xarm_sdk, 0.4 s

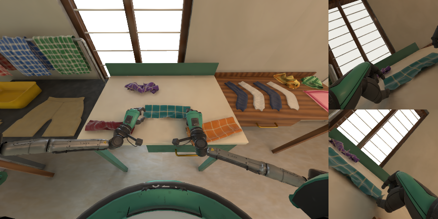R 472 -134 886, 71 -3 -70, 70 6 71, 16, tips 15 25 124, 15 69 125, 7 43 74, -10 41 66, -21 39 59. L 478 119 887, 65 -33 -69, -69 12 -71, 17, tips 15 -25 124, 15 -69 125, 6 -44 74, -10 -40 66, -21 -39 60. Base. Head 0 48. Camera 96 0 1394, 64 0 -77, 0 -100 0
right.set_servo_cartesian([472.5, -134.1, 885.6, 134.7, 3.6, 91.4])
right.set_gripper_position(143)
right.move_thumb(14.8, 25.1, 124.3)
right.move_index(15.2, 69.1, 125.1)
right.move_middle(6.5, 43.3, 74.0)
right.move_ring(-9.7, 40.6, 66.0)
right.move_little(-21.5, 38.9, 59.3)
left.set_servo_cartesian([478.0, 118.8, 886.5, -133.9, -8.8, -108.7])
left.set_gripper_position(146)
left.move_thumb(14.6, -24.7, 124.1)
left.move_index(15.3, -68.6, 125.2)
left.move_middle(5.9, -43.8, 74.3)
left.move_ring(-9.8, -39.9, 66.2)
left.move_little(-21.0, -38.8, 59.8)
base.move(0.0, 0.0, 0.0)
head.move(0.1, 48.1)

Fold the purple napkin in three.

right.set_servo_cartesian([451.5, -134.3, 914.3, 139.9, 4.0, 91.7])
right.set_gripper_position(150)
right.move_thumb(14.8, 24.5, 124.3)
right.move_index(15.1, 69.7, 125.1)
right.move_middle(6.5, 43.8, 73.4)
right.move_ring(-9.8, 40.7, 65.7)
right.move_little(-20.9, 39.3, 59.2)
left.set_servo_cartesian([455.0, 119.4, 915.1, -139.7, -9.1, -107.8])
left.set_gripper_position(148)
left.move_thumb(14.8, -24.2, 124.1)
left.move_index(14.4, -68.7, 125.2)
left.move_middle(5.7, -43.7, 74.2)
left.move_ring(-9.8, -39.8, 66.0)
left.move_little(-21.2, -39.3, 59.5)
base.move(-0.1, 0.0, 0.0)
